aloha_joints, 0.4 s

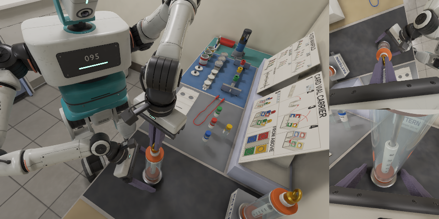R joints 60 28 -86 107 -146 48 40, 497 66 824, 47 56 -68, 76 -65 0, 110. L joints 136 6 -133 77 -35 76 154, 492 60 1057, 0 0 -100, -94 -33 0, 7. Torso joints 334. Base. Camera 712 -101 1514, -53 42 -74, 54 84 10
[2.376, 0.103, -2.323, 1.337, -0.613, 1.329, 2.685, 0.05, 1.050, 0.487, -1.494, 1.861, -2.540, 0.839, 0.690, 0.86, 0.334, 0.000, 0.000, 0.000]

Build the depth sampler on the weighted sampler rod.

[2.375, 0.101, -2.324, 1.337, -0.614, 1.328, 2.686, 0.00, 1.050, 0.487, -1.493, 1.861, -2.542, 0.841, 0.690, 0.54, 0.334, 0.000, 0.000, 0.000]
